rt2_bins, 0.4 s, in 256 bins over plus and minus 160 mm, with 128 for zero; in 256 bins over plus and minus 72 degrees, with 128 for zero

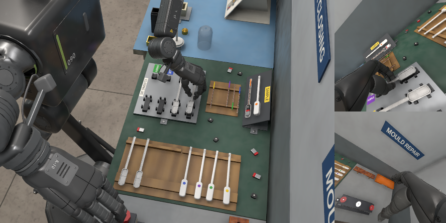R 310 -382 494, 0 0 -100, 100 0 0, 96, tips 15 -12 123, 21 106 124, 4 106 125, -13 107 122, -28 104 102. L 302 262 37, 3 1 -100, -98 -19 -3, 4, tips 15 -37 125, 25 -56 126, 6 -57 125, -10 -42 58, -21 -41 53. Base. Camera 532 -590 1102, -22 56 -80, 93 36 0

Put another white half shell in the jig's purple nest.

0 128 128 128 128 128 128 0 128 128 128 128 128 128 128 128 128 128 128 128 128 128 128 128 127 120 131 130 131 255 128 130 129 128 127 128 128 127 128 128 128 128 128 128 128 128 128 128
